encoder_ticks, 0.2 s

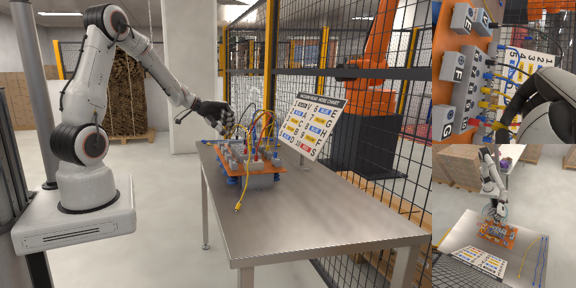R joints -44 17 113 107 -53 -110, 626 259 1087, 46 -64 -62, 82 58 1, 0, tips 25 52 155, 26 79 157, 9 65 88, -15 62 78, -32 60 71. Torso joints 588. Base. Camera 201 -784 1368, 30 91 -28, 95 -32 -1
1548,2246,3335,3269,1445,794,0,25,52,155,26,79,157,9,65,88,-15,62,78,-32,60,71,588,0,0,2048

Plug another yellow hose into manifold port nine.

1548,2246,3335,3269,1445,794,0,27,62,150,28,68,150,9,65,88,-15,62,78,-31,60,71,588,0,0,2048
